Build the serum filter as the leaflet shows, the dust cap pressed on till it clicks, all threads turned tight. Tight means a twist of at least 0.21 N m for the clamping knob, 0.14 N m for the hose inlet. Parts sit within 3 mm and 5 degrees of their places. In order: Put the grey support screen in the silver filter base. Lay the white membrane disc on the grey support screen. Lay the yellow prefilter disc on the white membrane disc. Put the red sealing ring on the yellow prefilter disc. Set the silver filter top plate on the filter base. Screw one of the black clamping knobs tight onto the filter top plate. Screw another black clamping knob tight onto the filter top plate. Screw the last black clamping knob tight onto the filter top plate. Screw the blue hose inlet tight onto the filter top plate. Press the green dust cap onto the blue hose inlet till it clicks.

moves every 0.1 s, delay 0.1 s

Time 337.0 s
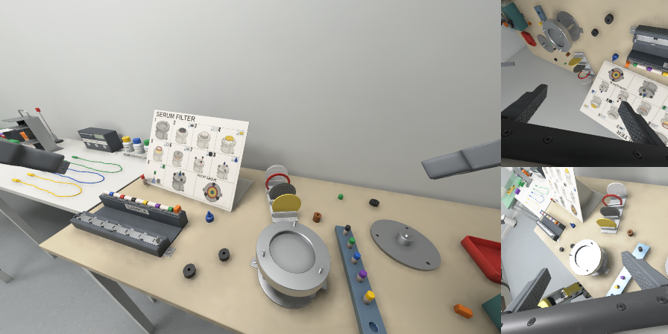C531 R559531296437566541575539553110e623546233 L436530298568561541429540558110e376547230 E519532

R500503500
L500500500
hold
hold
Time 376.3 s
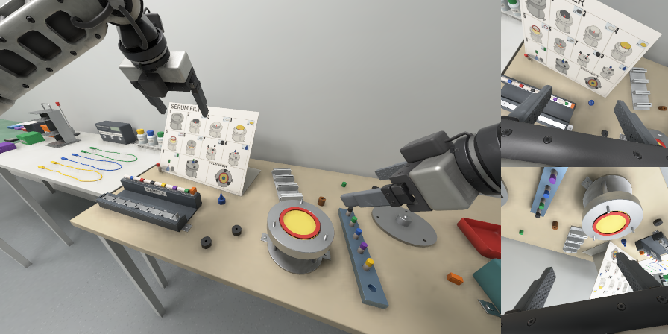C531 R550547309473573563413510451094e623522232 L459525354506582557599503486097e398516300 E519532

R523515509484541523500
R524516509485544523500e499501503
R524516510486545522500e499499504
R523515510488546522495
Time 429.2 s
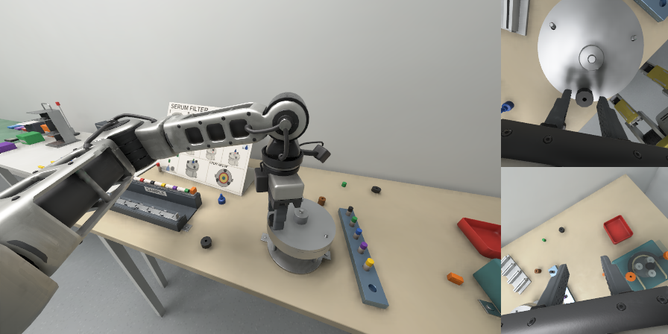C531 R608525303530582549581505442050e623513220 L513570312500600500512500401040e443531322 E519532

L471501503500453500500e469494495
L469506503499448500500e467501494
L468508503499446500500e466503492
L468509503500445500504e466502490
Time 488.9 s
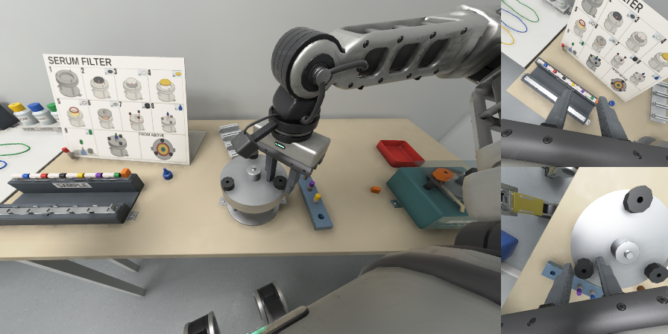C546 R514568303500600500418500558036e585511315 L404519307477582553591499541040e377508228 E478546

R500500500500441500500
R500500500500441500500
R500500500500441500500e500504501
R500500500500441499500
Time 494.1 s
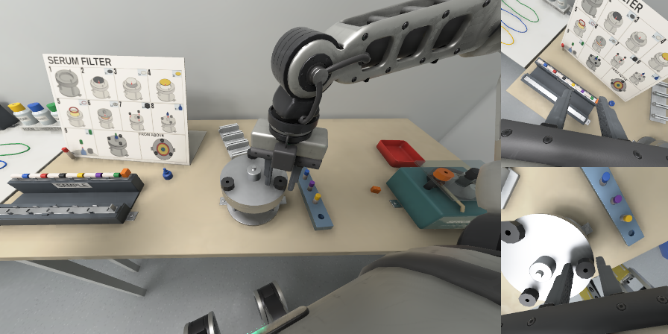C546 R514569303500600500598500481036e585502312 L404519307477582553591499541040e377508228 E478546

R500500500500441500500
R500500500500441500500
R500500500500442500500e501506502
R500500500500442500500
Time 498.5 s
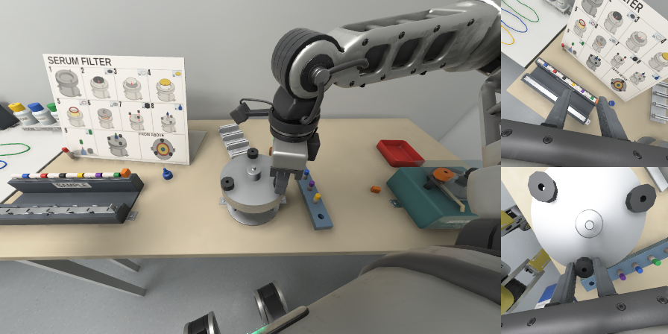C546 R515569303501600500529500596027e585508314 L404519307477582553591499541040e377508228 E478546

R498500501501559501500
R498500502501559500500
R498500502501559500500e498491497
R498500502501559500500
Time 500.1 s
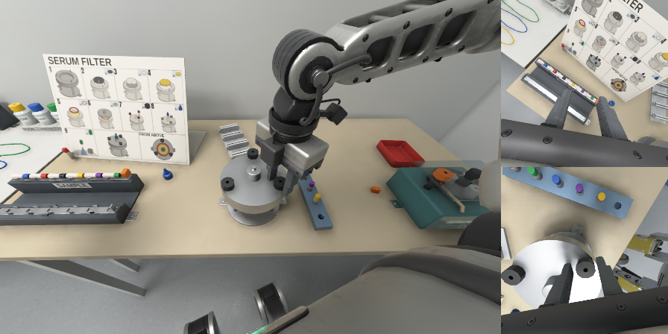C546 R514569303500600501560501420037e585500310 L404519307477582553591499541040e377508228 E478546

R500500499500491499500
R500500499500470499500e499503502
R500500500500452500500
R500500500499444500500e502506502
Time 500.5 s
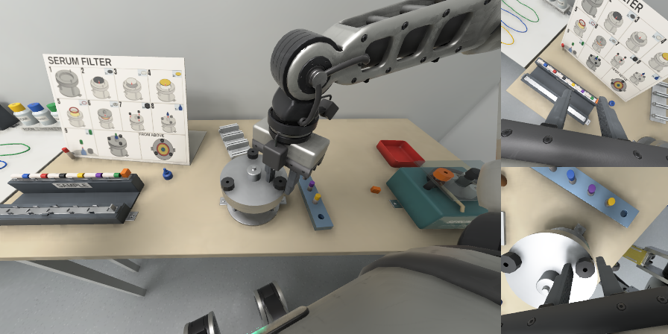C546 R514569303500600501580500441037e584500311 L404519307477582553591499541040e377508228 E478546

R500500500500443500500
R500500500500443500500
R500501500500444500500
R500500500500444500500e500505502
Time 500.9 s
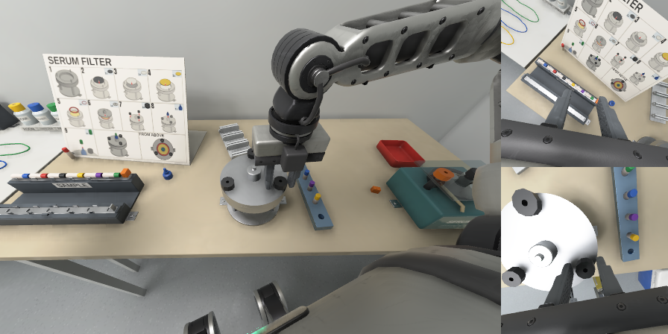C546 R514569303500600500598500520037e585504312 L404519307477582553591499541040e377508228 E478546

R500500500500443500500
R500500500500443500500
R500500500500444500500e500506502
R500500500500444500500
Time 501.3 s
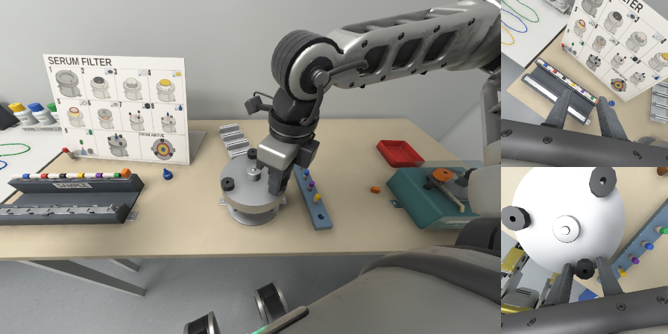C546 R514569303500600500551500586037e585507313 L404519307477582553591499541040e377508228 E478546

R500500500500443499500
R500500500500443499500e500504502
R500500500500443500500
R500500500500443500500
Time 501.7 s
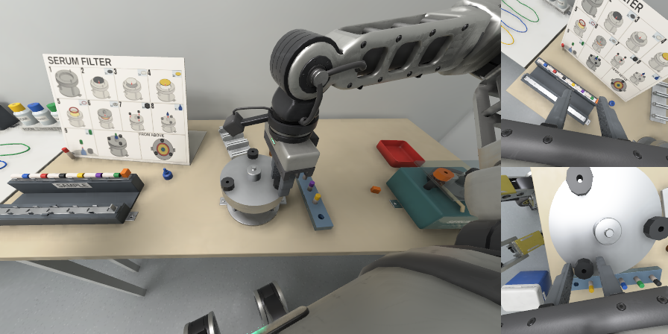C546 R514569303501600500470500595037e585509314 L404519307477582553591499541040e377508228 E478546

R500500500500444500500
R500500500500444500500e500504501
R500500500500452500500
R500500500500473500500
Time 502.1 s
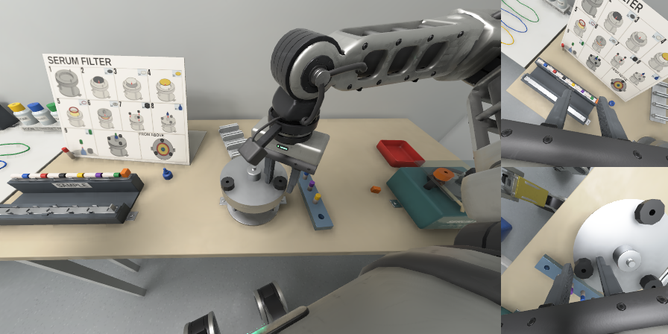C546 R514569303500600501410500543037e585512315 L404519307477582553591499541040e377508228 E478546

R500500500500492500463
hold
hold
hold
R499500501500509500500
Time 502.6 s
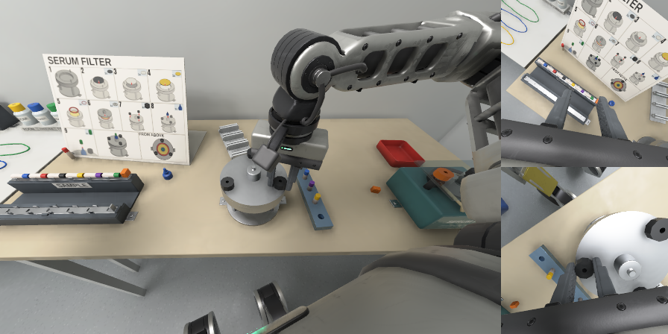C546 R514569303500600501404500529026e585512315 L404519307477582553591499541040e377508228 E478546

R499500501500531500500
R499500501500551500500e500494499
R499500501500559501500
R499500501500560501500e500492497
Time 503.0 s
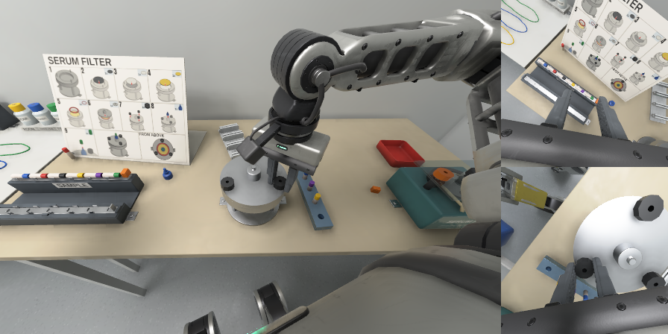C546 R514569303501600500423500563026e585511315 L404519307477582553591499541040e377508228 E478546

R499500501500560501500
R499500501500560501500
R499500501500561501500e500493497
R499500501501561501500
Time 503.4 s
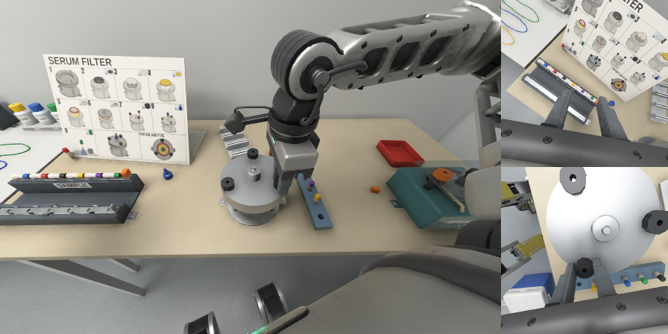C546 R515569303501600500497500600026e585509314 L404519307477582553591499541040e377508228 E478546

R499500501501561501500
R499500501501561501500e499493497
R499500501500561500500
R499500501500561500500
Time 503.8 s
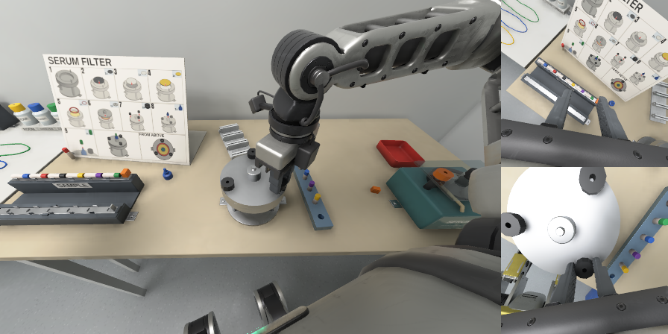C546 R515569303500600500574500567026e585506313 L404519307477582553591499541040e377508228 E478546

R499500501501561500500e499491497
R499500501501561500500
R499500500500561501500e499490496
R499500500500552501500
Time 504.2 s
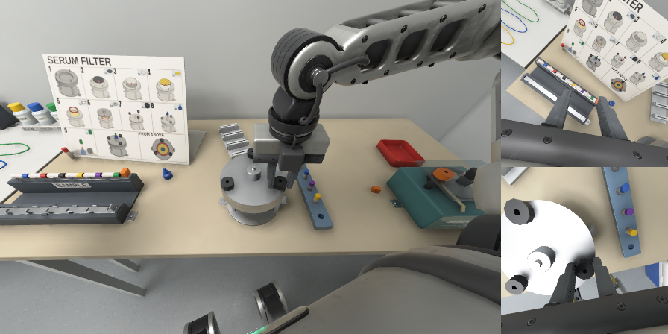C546 R514569303501600501599499487027e585503312 L404519307477582553591499541040e377508228 E478546

R499500500500530500500
hold
hold
R500500500500501500513 L492500497500496499500
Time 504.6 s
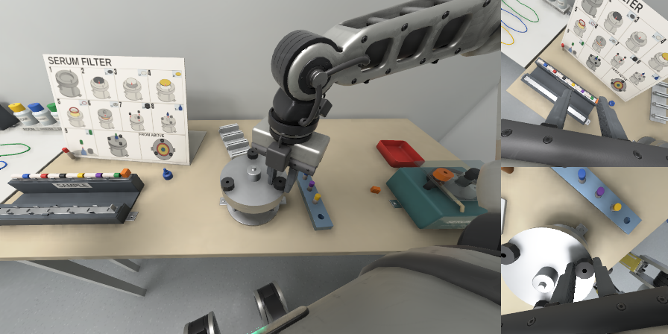C546 R515569303501600500583500444027e585501311 L404519307477582553591499541040e377508228 E478546

R501498500500500500500 L483500494500492498500
R501489500 L471500489501487497500
R497481502500497500500 L464500485502483496500
R482479506500484500500 L467500486502484497500
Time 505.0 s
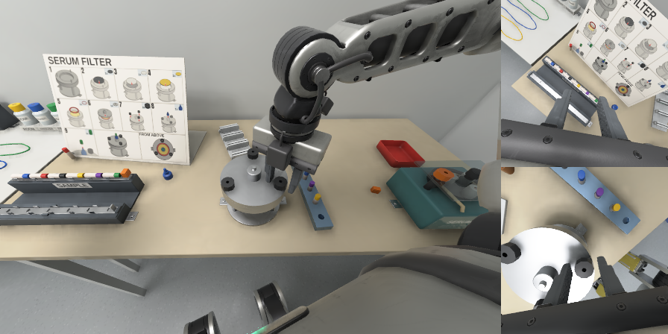C546 R515567303501600500583500444040e585500310 L397519304473582550586497551040e376510225 E478546

R466483512500470500504 L478500491502489498500
R454489517500459500500 L489501496
R447494519500453500500e448498517
R445496520500451500500e445501514
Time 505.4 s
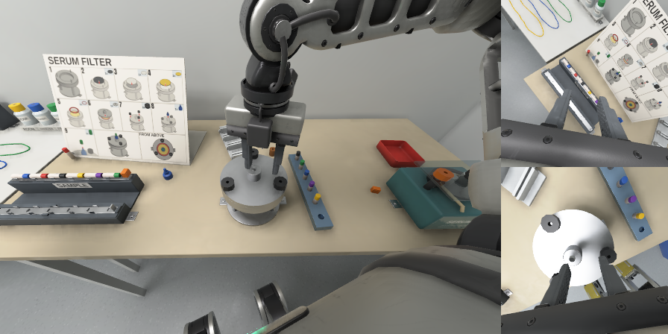C546 R502560308500600500598500480044e573497315 L387519300468582548576492565040e375512220 E478546

R444498520500450500504
R445503520500450500500
R446509520500449501500
R446515520500449501500
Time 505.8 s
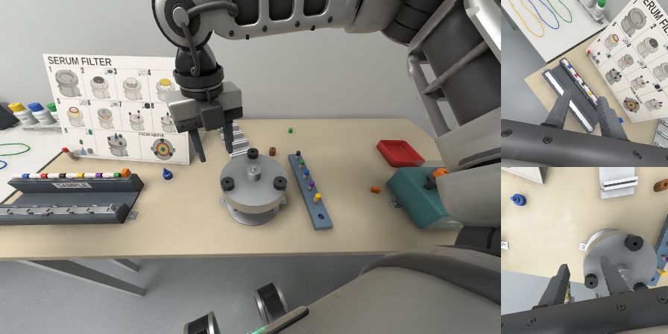C546 R478559317501600500586499551048e550500320 L387519300468582548576492565040e375512220 E478546

R447520519500450501500
R448523519501450501500
R449524520501450501500
R452525518501452501500
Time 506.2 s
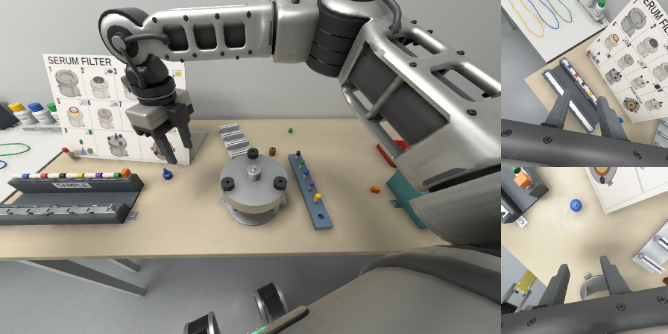C546 R456567324500600499528500596048e528510320 L387519300468582548576492565040e375512220 E478546

R459527516501455501500
R475528510501466501500
R491526505501478500500
R499516503501489500500
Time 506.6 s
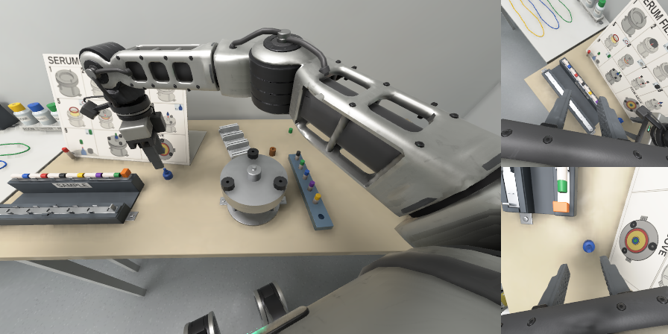C546 R439578330500600499466501594048e509521314 L387519300468582548576492565040e375512220 E478546

hold
hold
hold
R500504501500499500500
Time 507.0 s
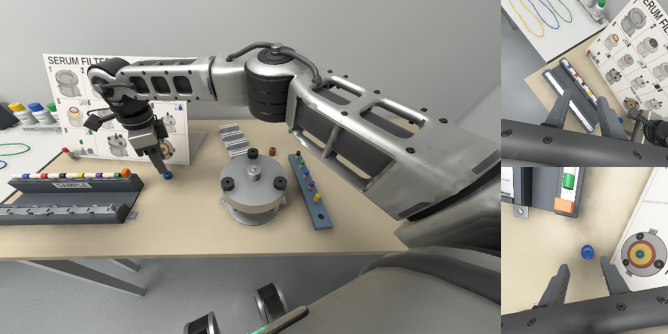C546 R439582331500600500457500590048e509523314 L387519300468582548576492564040e375512220 E478546

R499509501500498500493
R498516502500496500500
R497521503500495500496
R498522503500496501500
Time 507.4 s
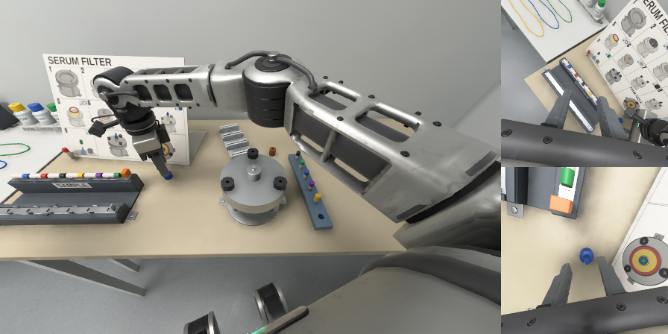C546 R438587332500600500453500588037e508525313 L387519300468582548576492564040e375512220 E478546

R499520501500497501500
R500514501
R500509500
hold
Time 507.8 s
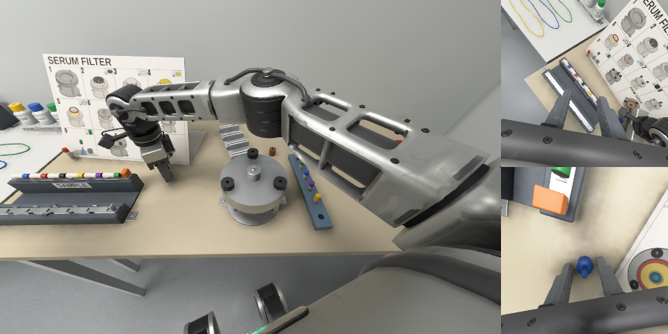C546 R438594332499600500450500587037e507530313 L387519300468582548576492564040e375512220 E478546

R500501500
hold
R500500500500500500463
hold
hold
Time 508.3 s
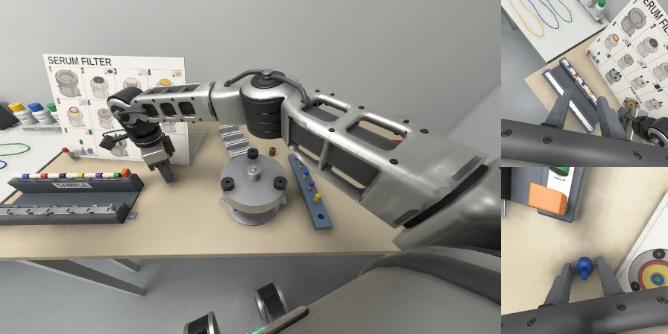C546 R438595332499600500450500587035e507530313 L387519300468582548576492564040e375512220 E478546

hold
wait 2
R500490500
R502479499500497500500
R512470496500485500500
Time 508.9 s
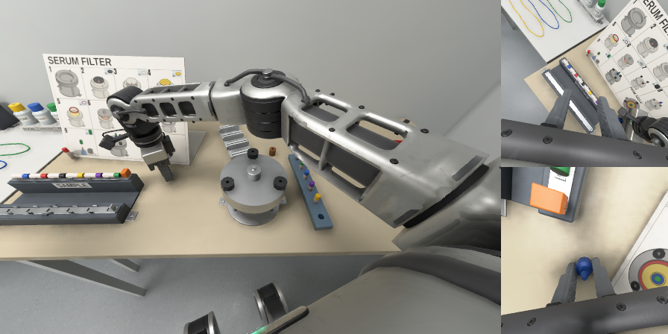C546 R438593332499600500450500587024e507530313 L387519300468582548576492564040e375512220 E478546

R523467492500470499500
R532465490500460499500
R535466488500454499500e539475514
R537467487500451499500
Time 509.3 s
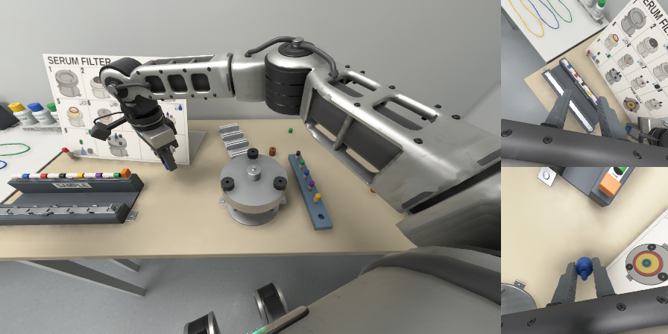C546 R446580329500600501421499562024e518521319 L387519300468582548576492564040e375512220 E478546

R538468487499451499500
R539468487499451499500
R539470487499451499500
R541475486500451499500
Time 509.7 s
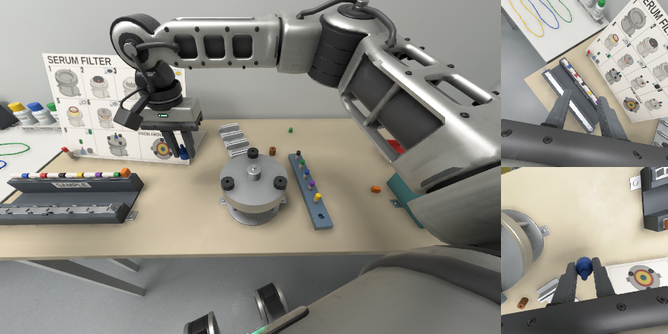C546 R462565324500600501400500494024e535513323 L387519300468582548576492564040e375512220 E478546

R543480486500451499500
R546484485499451499500
R547486484499451499500
R547488484500451499500e542502497
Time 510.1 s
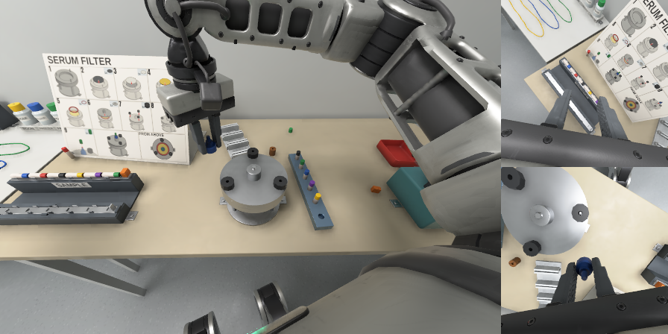C546 R481556318500600501429500430024e552511324 L387519300468582548576492564040e375512220 E478546

R544490485500454499500e539503495
R534492489499465499500e529501494
R522495492499477499500e518503496
R510497496500488499500
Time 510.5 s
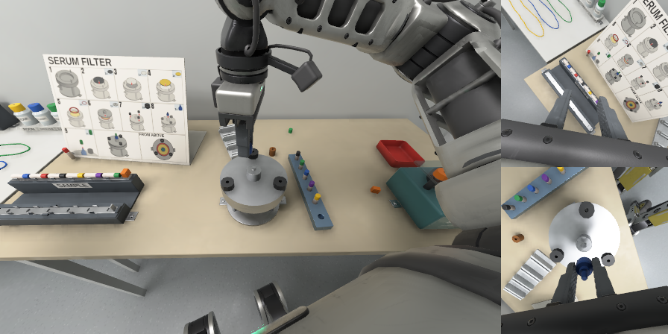C546 R498552312500600501485501401024e568513322 L387519300468582548576492564040e374512220 E478546

hold
hold
hold
R500505500
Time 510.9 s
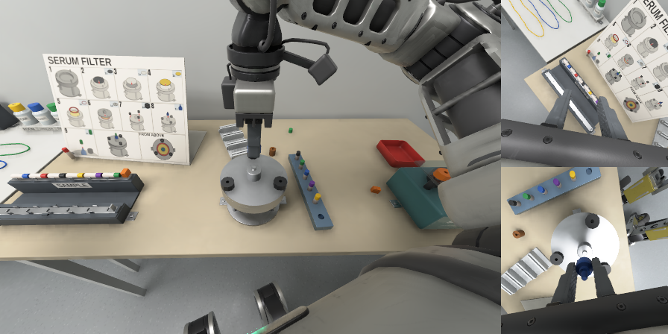C546 R501551311501600501496501400024e570513322 L387519300468582548576492564040e375512220 E478546

R500511500499500500500
R500519500
R500524500499500501500
R500520500
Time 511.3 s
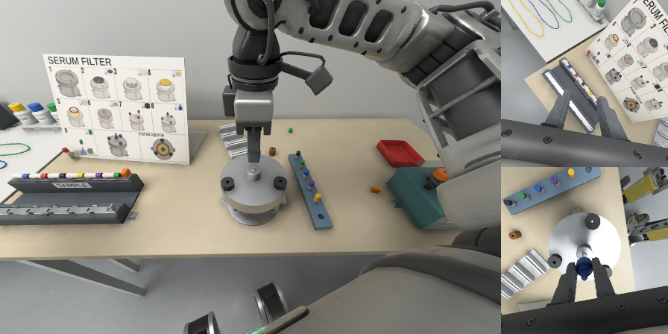C546 R501556311501600500496500400024e570516322 L387519300468582548576492564040e375512220 E478546

R500514500
R500508500
R500505500
R500502500
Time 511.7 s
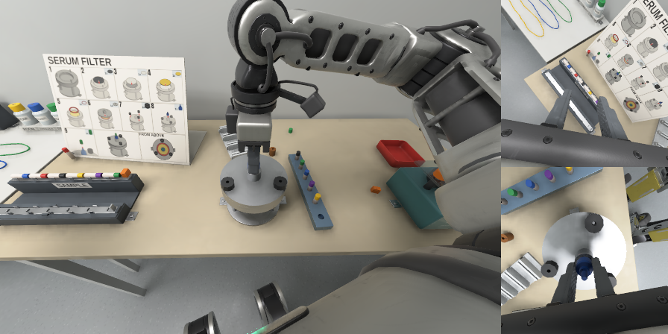C546 R501562311500600499495499400024e571520323 L387519300468582548576492564040e375512220 E478546

R500501501500504500500
R500501501500525500500e501496499
R500501501500547500500
R500501501500558500500e502492498
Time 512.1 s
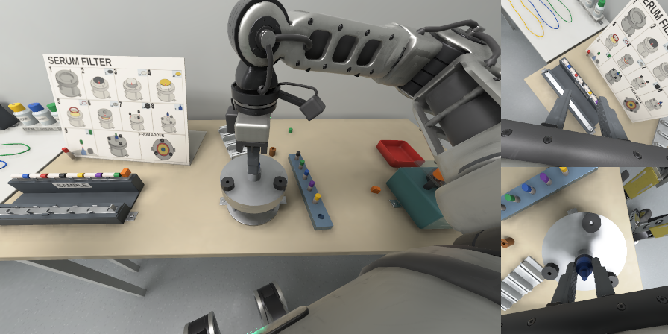C546 R501563311500600499481499402024e572519323 L387519300468582548576492564040e375512220 E478546

R500501501500560499500
R500501500500561499500
R500501500500561500500e502492498
R500501500500560500500
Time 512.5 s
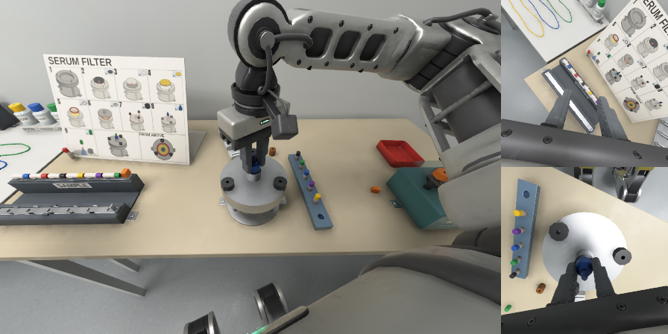C546 R501563311500600500413500451024e572516322 L387519300468582548576492564040e375512220 E478546

R500501500499560500500
R500501500499560500500e501491497
R500501500499560499500
R500501500500560499500
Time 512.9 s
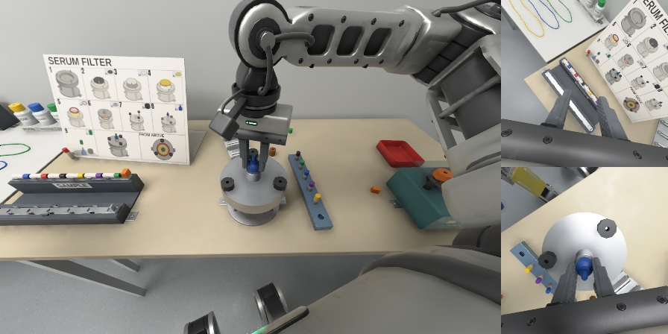C546 R501563311500600500407500537024e573513321 L387519300468582548576492564040e374512220 E478546

R500501500500560499500
R500501500499560500500e500491497
R500501500499560500500
R500501500499559499500
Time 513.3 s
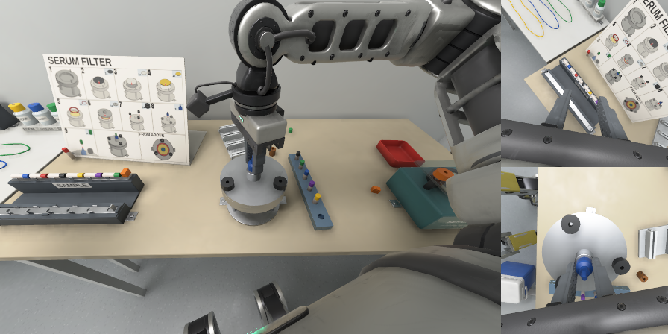C546 R501563311499600500469500595024e573509320 L387519300468582548576492564040e375512220 E478546

R500501500499559499500e499490497
R500501500499560500500
R500501500499560500500
R500501500499560500500
